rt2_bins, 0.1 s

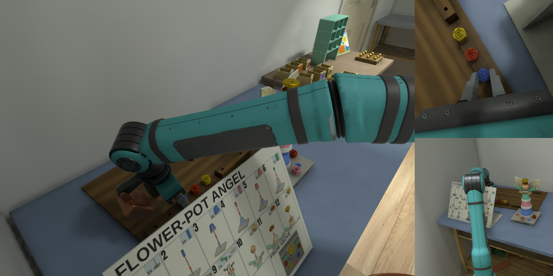R 700 330 52, -8 -40 -91, -98 20 0, 24. Base. Camera 309 607 586, 59 -56 -58, -68 -73 1

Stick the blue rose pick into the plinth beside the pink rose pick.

0 129 128 135 130 128 128 212 128 128 128
